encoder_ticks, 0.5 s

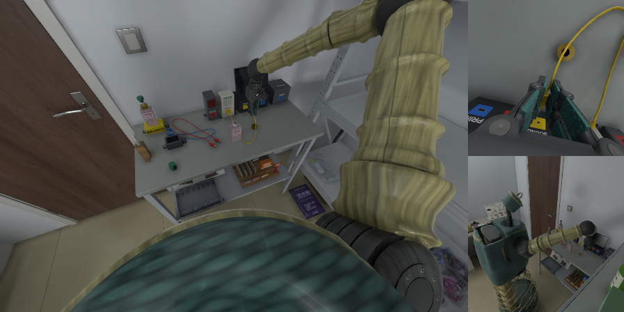R joints 128 39 25 92 -57 -55 25, 800 -386 61, 0 0 -100, -2 100 0, 11. Torso joints 623. Base. Head -20 52. Camera 122 -27 614, 58 -21 -79, -34 -94 0
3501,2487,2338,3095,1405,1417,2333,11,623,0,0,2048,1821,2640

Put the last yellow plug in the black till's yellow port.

3481,2478,2346,3070,1413,1416,2312,0,623,0,0,2048,1822,2639
